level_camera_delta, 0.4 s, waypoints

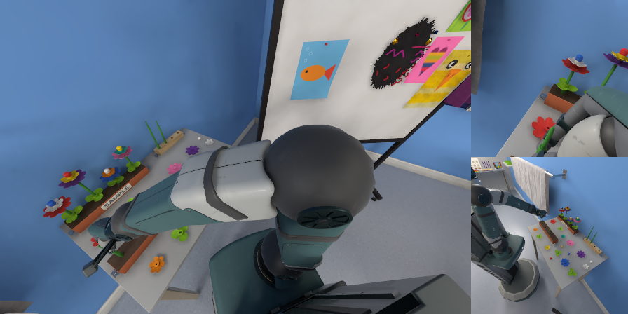R -367 513 110, -23 93 -29, -86 -6 50, 0, tips 17 38 125, 17 56 126, 6 45 63. Base. Camera 637, 0 74 67, 100 0 0

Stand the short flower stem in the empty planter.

R500504500499501499500t502514495i502485495m500499501 B500500500
